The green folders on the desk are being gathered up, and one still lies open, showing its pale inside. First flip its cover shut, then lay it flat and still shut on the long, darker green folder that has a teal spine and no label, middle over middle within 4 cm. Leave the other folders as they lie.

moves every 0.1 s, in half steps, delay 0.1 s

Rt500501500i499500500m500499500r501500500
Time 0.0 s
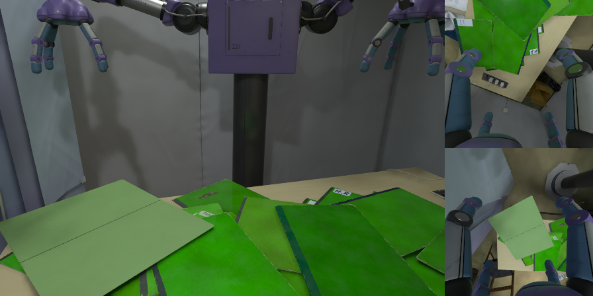C519 R392508465500600500590500457195t500390679i609500679m500609679r391500679 L622508450500600500400500508196t500610679i610500679m500390679r390500679

R510510499500504494500t500512500i488500500m500488500r512500500
R529526498500508485500
R551548496501516473500t500510499i490500499m500490499r511500499
R571566493502522464500t500506499i490500499m500490499r510500499
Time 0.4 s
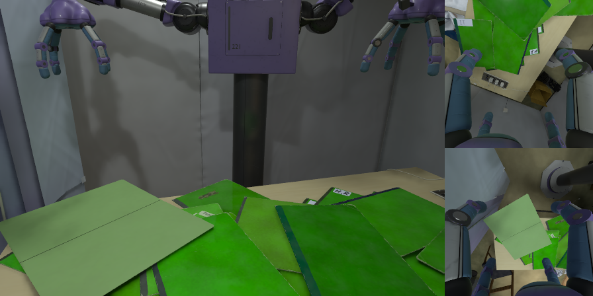C519 R398513465510599500587491451174t500403679i597500679m500597679r403500679 L622508450500600500400500508196t500610679i610500679m500390679r390500679

R581578492505526457500t500505500i489500500m500489500r511500500
R584580489504526455500t500505500i488500500m500488500r512500500
R584582489504528453500t500507500i487500500m500487500r513500500
R585582491505528453500t500508500i488500500m500488500r512500500
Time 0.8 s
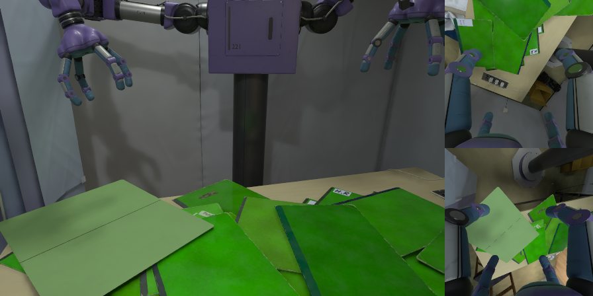C519 R414527463536593499572471437155t500409679i584500679m500584679r416500679 L622508450500600500400500508196t500610679i610500679m500390679r390500679

R581578494506526455500t500509500i488500500m500488500r512500500
R572570497505524459500t500509500i488500500m500488500r512500500
R562564499504524463500t500509500i488500500m500488500r512500500
R559562504504524462500t500509500i488500500m500488500r512500500
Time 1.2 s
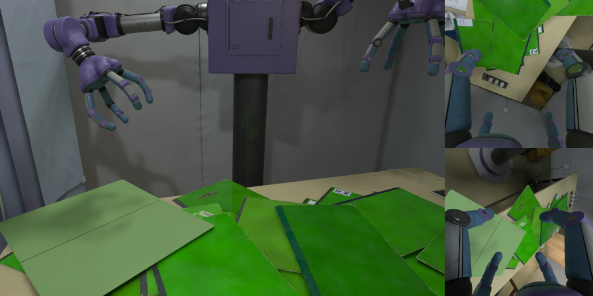C519 R432543463563578494548456424129t500421679i569500679m500569679r431500679 L622508450500600500400500508196t500610679i610500679m500390679r390500679

R557562509503524460500t500509500i488500500m500488500r512500500
R553560512503526460500t500511500i488500500m500488500r512500500
R547558514503528460500t500512500i488500500m500488500r512500500
R542556515504530462500t500512500i488500500m500488500r512500500
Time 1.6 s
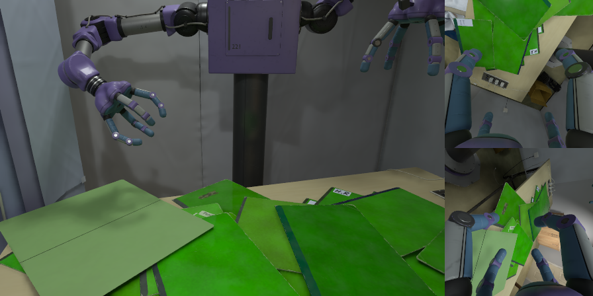C519 R444554464580557484519449416101t500434679i555500679m500555679r446500679 L622508450500600500400500508196t500610679i610500679m500390679r390500679

R534558517503534460500t500512500i488500500m500488500r512500500
R529562521503538458500t500512500i488500500m500488500r512500500
R520564526503540460500t500512500i488500500m500488500r512500500
R510562528503542460500t500512500i495500500m500495500r505500500
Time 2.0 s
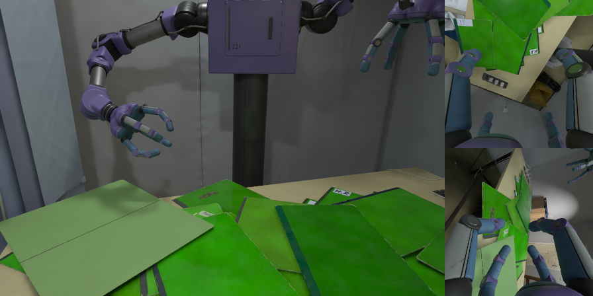C519 R451566468587532463482451415071t500450679i540500679m500540679r460500679 L622508450500600500400500508196t500610679i610500679m500390679r390500679

R504558530502544462500t500512500i495500500m500495500r505500500
R498556532502546462500t500512500i497500500m500497500
R495552533502546464500t500506498i487500496m500487496r513500496
R493548535502546464500t500504500i498500500m500498500r501500500
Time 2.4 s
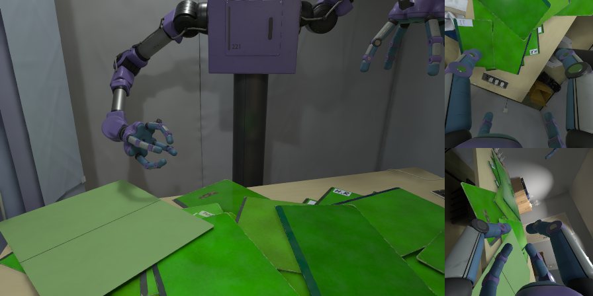C519 R451577473577509436443463426049t500465679i533500679m500533679r467500679 L622508450500600500400500508196t500610679i610500679m500390679r390500679

R491544536500546465500t500508497i489500495m500489495r511500495
R491542534501546466500t500516493i480500489m500480489r520500489
R488540532499546467500t500498501i505500502m500505502r495500502
R488536532499548467500
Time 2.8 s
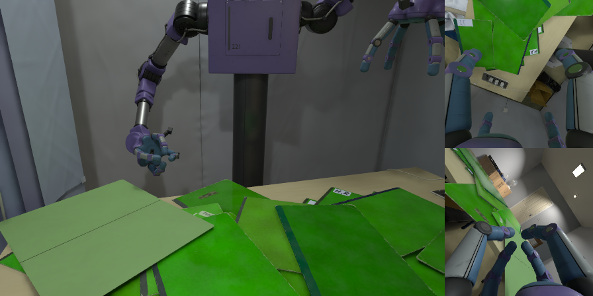C519 R449586480551492415415482451020t500477674i517500671m500517671r483500671 L622508450500600500400500508196t500610679i610500679m500390679r390500679

R486532533499548467500
R484530532499548467500
R481528528499548465500
R480528526499548465500
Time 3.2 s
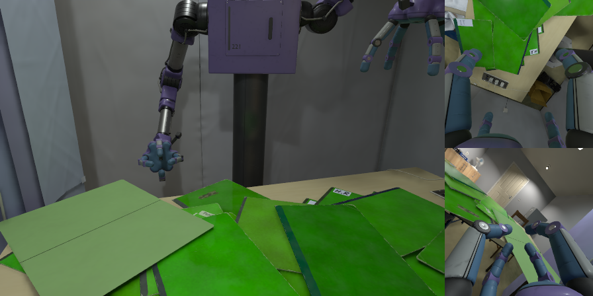C519 R444592486516483403401504484045t500467679i532500679m500532679r468500679 L622508450500600500400500508196t500610679i610500679m500390679r390500679

R476526525499546465500
R471524523498544463500
R469524521497544461500
R468524519497544461500
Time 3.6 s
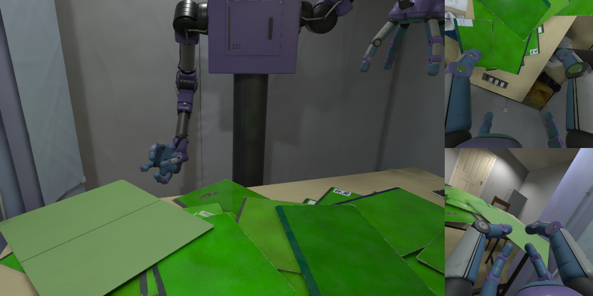C519 R437598491478482404406530516046t500467679i532500679m500532679r467500679 L622508450500600500400500508196t500610679i610500679m500390679r390500679

R467526515497544459500
R466528512494540458500
R470526504493536460500
R474524495495530466500
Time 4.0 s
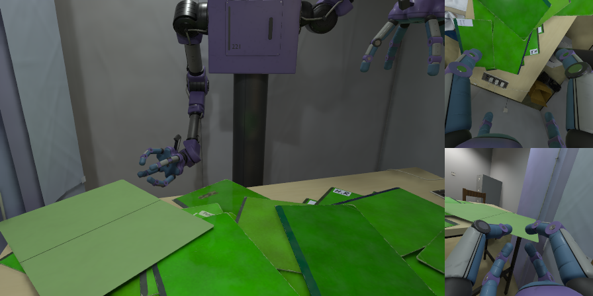C519 R428604495444492417430559541046t500467679i532500679m500532679r467500679 L622508450500600500400500508196t500610679i610500679m500390679r390500679

R479520483496524470500
R485514475495520474500
R490508472498512484500
R494504472498506492500
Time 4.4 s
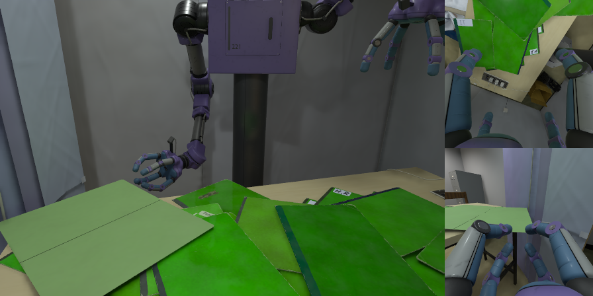C519 R424608490433500426448571547046t500467679i532500679m500532679r467500679 L622508450500600500400500508196t500610679i610500679m500390679r390500679

R497502482
hold
hold
hold
R501502487t500503499i495500498m500495498r505500498
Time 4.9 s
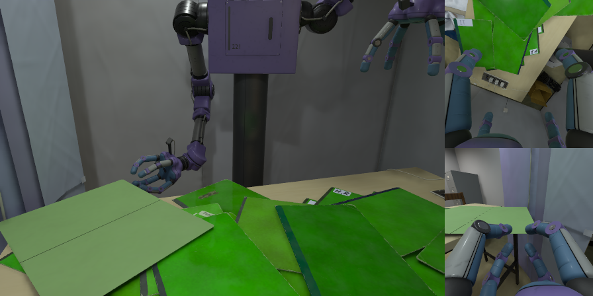C519 R424608488432501427450572548046t500467679i532500679m500532679r467500679 L622508450500600500400500508196t500610679i610500679m500390679r390500679

R499502473t500510496i485500493m500484493r516500493
R495502460t500504500i496500500m500496500r504500500
R490502455499500498500t500501501i500500502m500500502r500500502
R486502456t500500502i502500503m500503503r497500503
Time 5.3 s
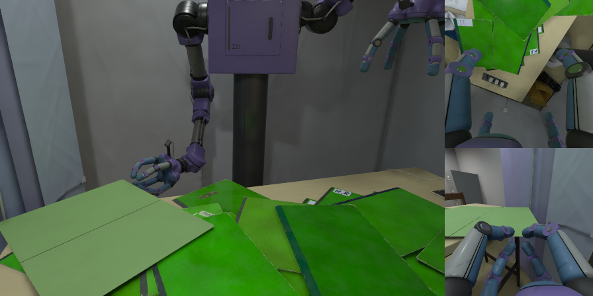C519 R423609482432501427449572547032t500473677i525500677m500524677r476500677 L622508450500600500400500508196t500610679i610500679m500390679r390500679

R481502462t500503501i499500501m500499501r501500501
R484502473t500504498i493500497m500493497r507500497
R487502485t500512494i481500491m500481491r519500491
R493500491t500503501i497500501m500497501r503500501
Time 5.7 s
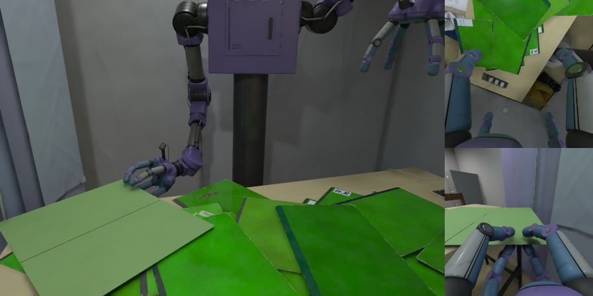C519 R420609475432501427450573547020t500478676i518500675m500518675r482500675 L622508450500600500400500508196t500610679i610500679m500390679r390500679

Rt500499503
Rt500498504i509500505m500504505r496500505
Rt500503501m500498502r502500502
Rt500505500m500496500r504500500
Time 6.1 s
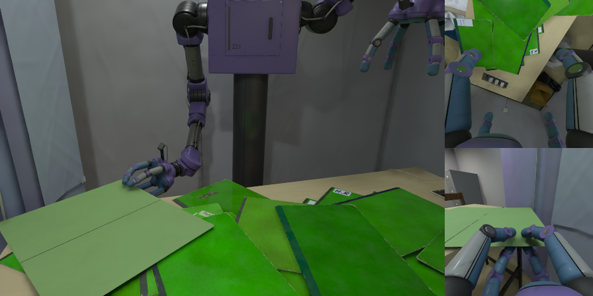C519 R419609474432501427450573547021t500479679i521500679m500519679r480500679 L622508450500600500400500508196t500610679i610500679m500390679r390500679

Rt500506500m500494500r506500500
Rt500506500i501500500m500494500r506500500
Rt500506500m500494500r506500500
Rt500506499m500494499r506500499
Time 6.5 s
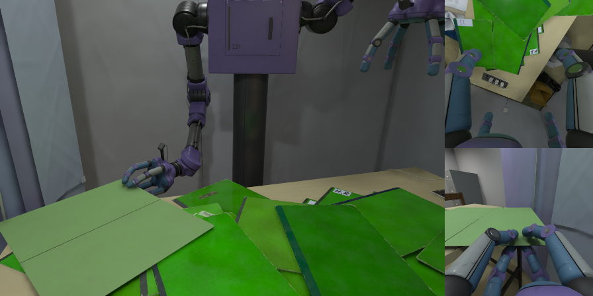C519 R419609474432501427450573547008t500486679i523500679m500513680r486500680 L622508450500600500400500508196t500610679i610500679m500390679r390500679

Rt500504498i495500498m500494497r506500497
Rt500515490i478500488m500477485r523500485
Rt500525482i465500477m500463471r537500471
Rt500529477i465500472m499458463r542500463
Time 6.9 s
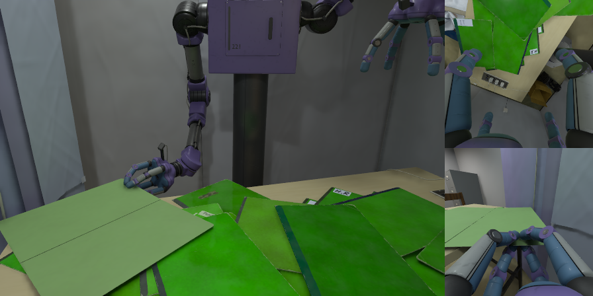C519 R419609474432501427450573547002t500489678i512500674m501511679r490500679 L622508450500600500400500508196t500610679i610500679m500390679r390500679

Rt500528478i473501478
Rt500527479i474501480r540499465
Rm499459465
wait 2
R498482501509500510500
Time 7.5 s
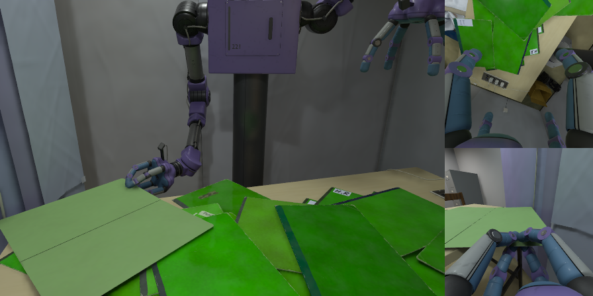C519 R419609474432501427450573547000t500490677i510499673m501510678r491500678 L622508450500600500400500508196t500610679i610500679m500390679r390500679

R494462502519500522500
R487440504528496532500i475502481m498459465
R480426502534490540500
R471420502537486544500
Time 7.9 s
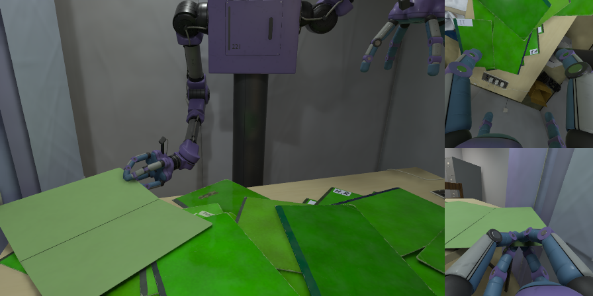C519 R418600475433501425439556556000t500490677i511499673m501510678r491500678 L622508449500600500400500508196t500610679i610500679m500390679r390500679

R466422499536484546500
R464426498534480547500i475503481m497459464
R463432496532480547500
R469440494528480546500
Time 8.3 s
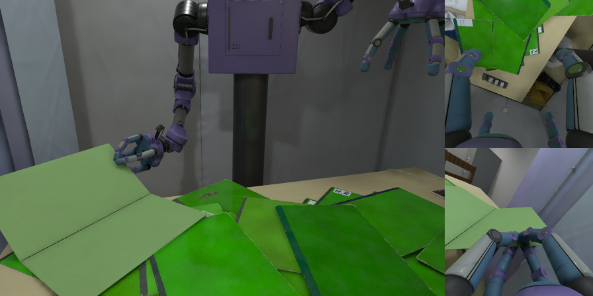C519 R410582474445502417417512555000t500490677i511499673m501510678r491501678 L622508450500600500400500508196t500610679i610500679m500390679r390500679

R474446491526480547500
R480452489524480549500
R489458489522480550500
R499466488520482550500t499527480i475504482m496459464r540498465
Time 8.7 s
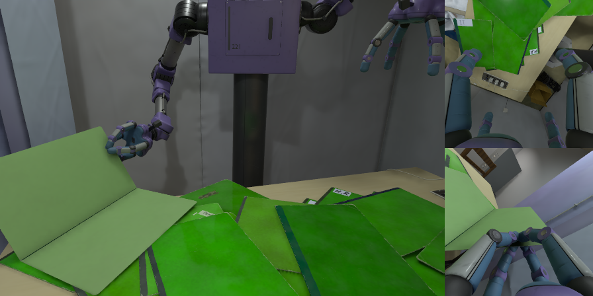C519 R406573472457501410412477542000t500490677i511499673m501510678r491501678 L622508450500600500400500508196t500610679i610500679m500390679r390500679

R511474487520484550500t499522484i480503486m497465472r534498473
R523482485518488551500t500509494i492501495m498485491r514499491
R531488485516490550500t500499500i501500500m500501500r499500500
R539496485514494544500t500497500i503500500m500503500r497500500
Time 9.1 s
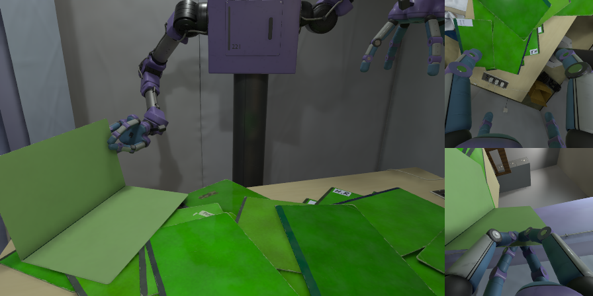C519 R410568469467501406423442527002t500489678i511499673m500510678r490500678 L622508449500600500400500508196t500610679i610500679m500390679r390500679

R547502483513496540500t500496500i504501500m500504500r496500500
R550504484513498538500t500483501i518501503m500516500r484500500
R548508485512498534500t500477500i527501505m500520500r480500500
R546510485511498532500t500484500i520501504
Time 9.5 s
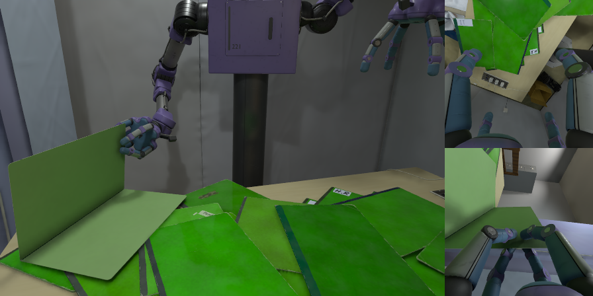C519 R420569466468501405444420519024t500476679i523499675m500520678r480501678 L622508450500600500400500508196t500610679i610500679m500390679r390500679

R544514486511498532500t500494500i508501503
R544516486512498534500
R544518488512498534500t500501500
R548512495509496531500t500501500m500501500
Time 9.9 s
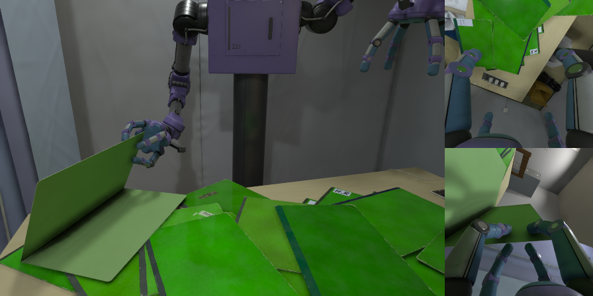C519 R429571463468500405465407512048t500466679i537500679m500533679r467501679 L622508450500600500400500508196t500610679i610500679m500390679r390500679

R551508504508496529500
R552500515505494526500
R550494523502494520500
R548492538498494515500
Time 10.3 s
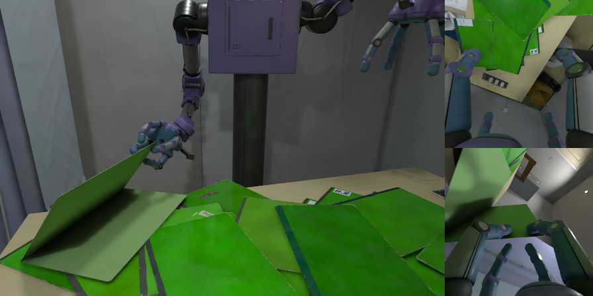C519 R440572464470498405485401507048t500466679i536500679m500534679r467501679 L622508450500600500400500508196t500610679i610500679m500390679r390500679

R543492550498494509500
R520512555499486496500
R490536555499478482500i498500500
R469548544499474473500
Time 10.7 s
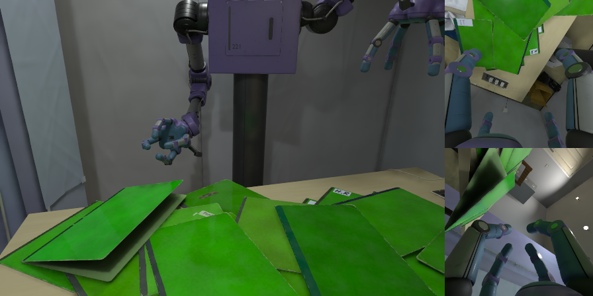C519 R446573474476497403487401506048t500466679i536500679m500534679r467501679 L622508450500600500400500508196t500610679i610500679m500390679r390500679

R461546530500476471500
R457546518502478470500
R452550514502476468500
R445554511501474466500
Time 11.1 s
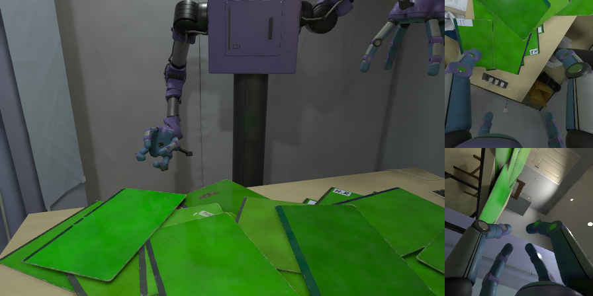C519 R438583480494501400466406501048t500466679i534500679m500534679r467501679 L622508450500600500400500508196t500610679i610500679m500390679r390500679

R438560509502472464500
R433562506504470462500
R432564502502470462500
R437562497502472464500
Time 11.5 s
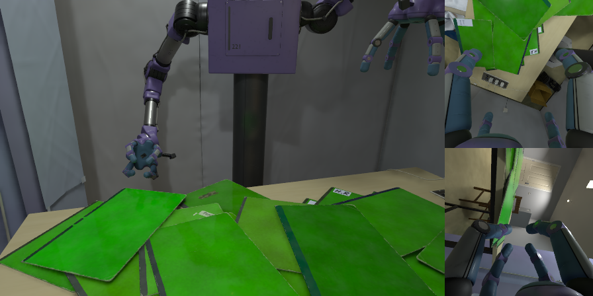C519 R426595481517501401443418489048t500466679i534500679m500534679r467501679 L622508450500600500400500508196t500610679i610500679m500390679r390500679

R440558492503474468500
R451546487502482477500
R464532483503490487500
R482518486502496493500
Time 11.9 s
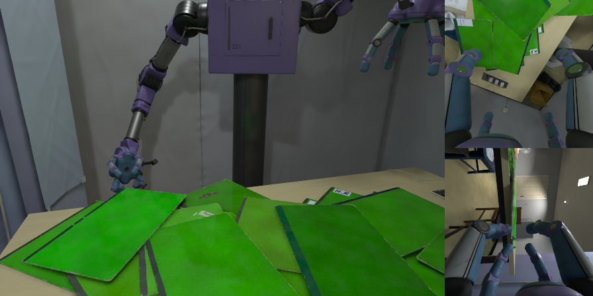C519 R415606480533497406430431478048t500466679i534500679m500534679r467501679 L622508449500600500400500508196t500610679i610500679m500390679r390500679

hold
hold
hold
R503504489501498502500i499500500
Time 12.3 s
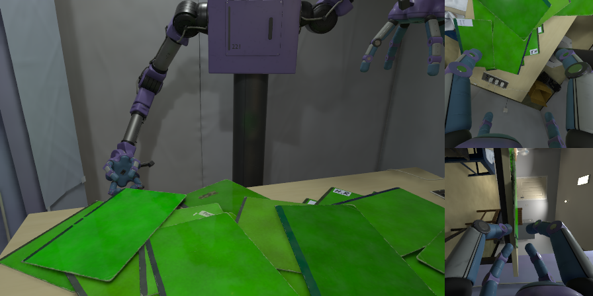C519 R414607478534497406429433477048t500466679i534500679m500534679r467501679 L622508450500600500400500508196t500610679i610500679m500390679r390500679

R504508478t500506497i490500496m500490496r510499496
R509510464499496502500t500504500i495500500m500496500r504499500
R510510460499494502500t500503501i497500501m500497501
R511506459501494502500t500501502i499500502m500499502r501500502
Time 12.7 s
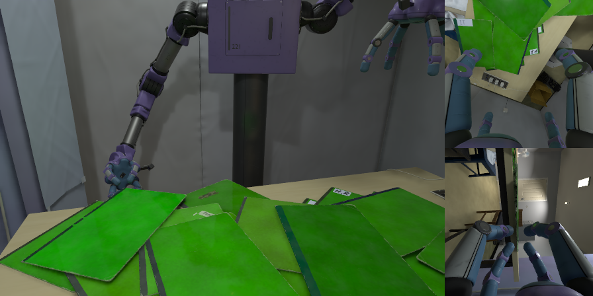C519 R415609473536497407431432476038t500471678i529500678m500529678r472500677 L622508450500600500400500508196t500610679i610500679m500390679r390500679

R513504465501496502500t500504501i496500501m500496501r503500501
R511502474t500503500i498500500m500498500r503500500
R507500481t500509496i487500494m500488494r512500494
Rt500505500i494500500m500495500r505500500
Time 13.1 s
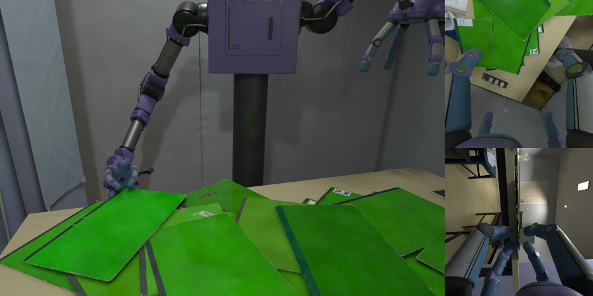C519 R417610466538497408432431474032t500474679i526500679m500526679r474500679 L622508450500600500400500508196t500610679i610500679m500390679r390500679

R501500498i497500501
Rt500502502i499500503m500500503r500500503
Rt500504500i496500500m500496500r504500500
Rt500505500i494500500m500494500r505500500
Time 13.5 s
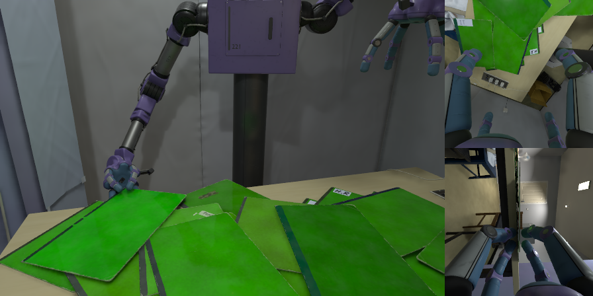C519 R418610466538497408432431474022t500480679i520500679m500521679r479500679 L622508450500600500400500508196t500610679i610500679m500390679r390500679

Rt500505500i494500500m500494500r505500500
Rt500505500i494500500m500495500r505500500
Rt500505500i494500500m500494500r505500500
Ri498500499m500494500r506500500
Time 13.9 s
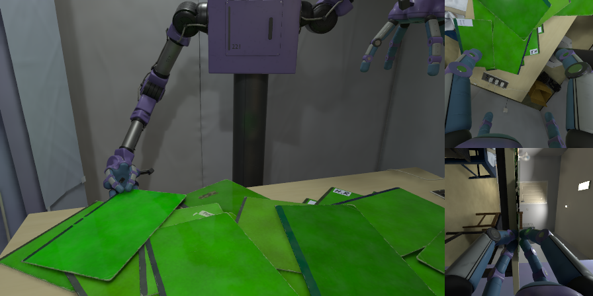C519 R418610466538497408432431474008t500486680i513501680m500514680r485500679 L622508450500600500400500508196t500610679i610500679m500390679r390500679

Rt500500499m500499499r506500499
Rt500511493i483499490m500485490r514500491
Rt500522485i466499477m499469477r529501478
Rt500531478i455499463m499458464r540501465
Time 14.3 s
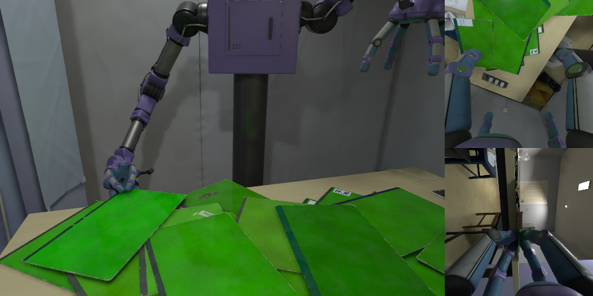C519 R418610466538497408432431474003t500489678i511501678m500511678r489499678 L622508450500600500400500508196t500610679i610500679m500390679r390500679

Rm500458465
hold
Ri458498465
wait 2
R498490501
R498478501
R500462500
R502448499
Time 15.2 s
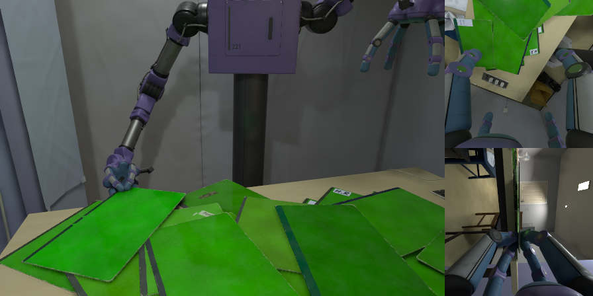C519 R418608466539497408432431474001t500490677i510501678m500511678r490499677 L622508450500600500400500508196t500610679i610500679m500390679r390500679

R504430499
R509414495
R523406487
R541410476498496499500
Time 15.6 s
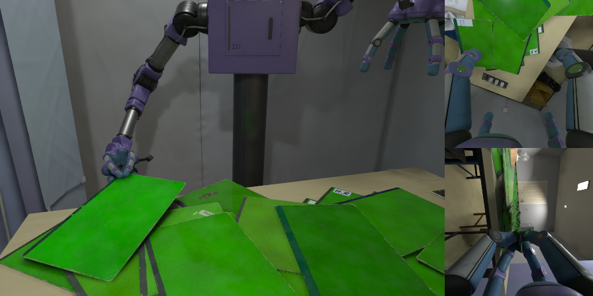C519 R418594465538498408432431473001t500490677i510502678m500511678r490499678 L622508450500600500400500508196t500610679i610500679m500390679r390500679

R561426464498486499500
R575444456498476501500
R580462451498470501500
R578474451498468501500
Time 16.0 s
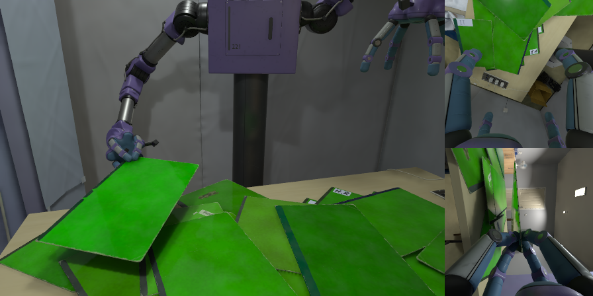C519 R433577457549498413436431466001t500490677i510502678m500511678r490499678 L622508450500600500400500508196t500610679i610500679m500390679r390500679

R576486452498466501500
R576492452499466502500t500527480i458497464r539501466
R580494451501466502500
R585496447501464502500
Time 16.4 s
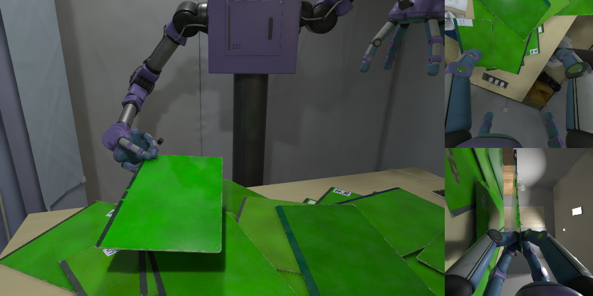C519 R447574449565498424445430454001t500490677i510501678m500511678r490499678 L622508450500600500400500508196t500610679i610500679m500390679r390500679

R588498444501464502500
R591500441501464502500
R594502442501464502500
R596504442501466502500
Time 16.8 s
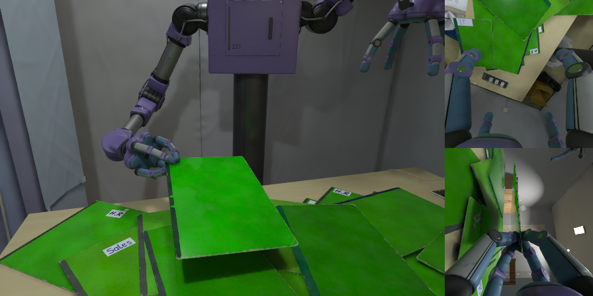C519 R466573439582499442458430442001t500490677i510501678m500511678r490499678 L622508450500600500400500508196t500610679i610500679m500390679r390500679

R596504442502470501500
R596504442502472501500
R596504442501472502500
R594504442501476502500
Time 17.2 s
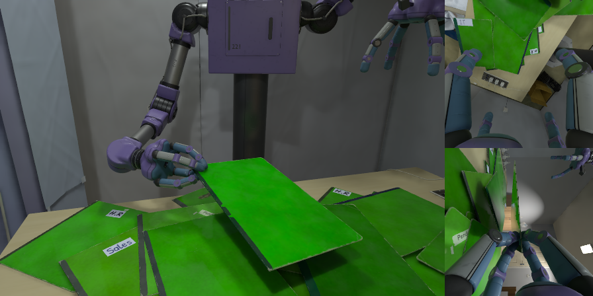C519 R486574427592500462472430434001t500490677i510501678m500511678r490499678 L622508450500600500400500508196t500610679i610500679m500390679r390500679

R595506444501480502500
R595508444500482500500
R589508448500486500500
R577508456501492502500
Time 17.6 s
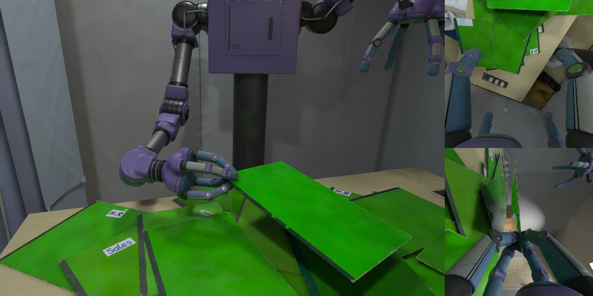C519 R506576416597500477483430431001t500490677i510501678m500511678r490499678 L622508450500600500400500508196t500610679i610500679m500390679r390500679

R559508467
R542506474498500501500
R528504482
R512502492500500500500
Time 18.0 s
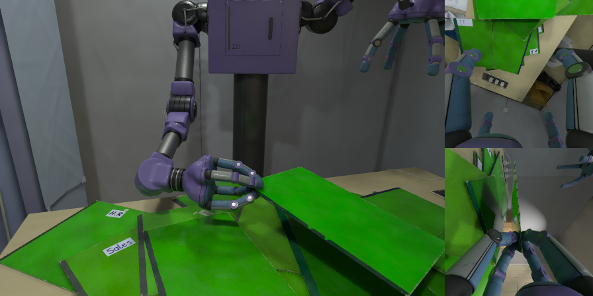C519 R520577409598501481487430430001t500490677i510501678m500511678r490499678 L622508450500600500400500508196t500610679i610500679m500390679r390500679

R502500499
hold
hold
R502508499
